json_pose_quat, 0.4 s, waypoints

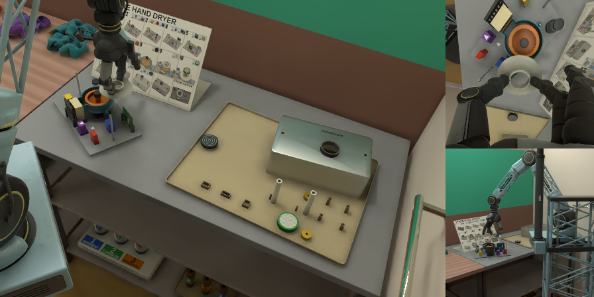R 438 484 1004, 0 0 -100, 63 77 0, 42, tips 0 -34 176, 30 97 176, 0 31 178, -30 101 174. Base. Camera 196 -561 1823, 37 59 -72, 89 -44 9
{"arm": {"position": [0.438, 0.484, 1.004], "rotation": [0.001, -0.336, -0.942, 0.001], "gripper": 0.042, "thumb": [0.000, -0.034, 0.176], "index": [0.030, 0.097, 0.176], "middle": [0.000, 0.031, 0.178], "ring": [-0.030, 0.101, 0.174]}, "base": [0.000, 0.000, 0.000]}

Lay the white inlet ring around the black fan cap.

{"arm": {"position": [0.389, 0.531, 0.981], "rotation": [0.001, -0.340, -0.940, 0.001], "gripper": 0.027, "thumb": [0.000, -0.027, 0.174], "index": [0.030, 0.096, 0.176], "middle": [0.000, 0.022, 0.176], "ring": [-0.030, 0.100, 0.174]}}
